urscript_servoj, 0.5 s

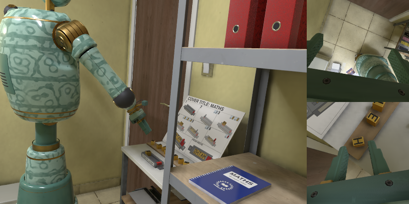R joints 35 30 -67 94 47 -122 -26, 441 -259 80, 36 -53 -77, -83 -56 0, 34. L joints 33 119 -18 134 -94 73 12, 332 391 466, 43 -3 -90, -3 -100 2, 110. Torso joints 508. Base. Camera -382 -1201 481, 66 73 -19, 75 -66 7
servoj([0.6047, 0.5240, -1.1737, 1.6363, 0.8267, -2.1286, -0.4512]) # right
rq_move(176) # right
servoj([0.5748, 2.0721, -0.3122, 2.3318, -1.6355, 1.2701, 0.2035]) # left
rq_move(0) # left
set_torso([0.508])
set_base([0.000, 0.000, 0.0000])

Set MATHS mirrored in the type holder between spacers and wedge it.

servoj([0.6408, 0.5147, -1.2493, 1.4277, 0.7109, -1.8530, -0.5610]) # right
servoj([0.5767, 2.0726, -0.3138, 2.3324, -1.6351, 1.2698, 0.2030]) # left
set_base([0.000, 0.000, 0.0004])
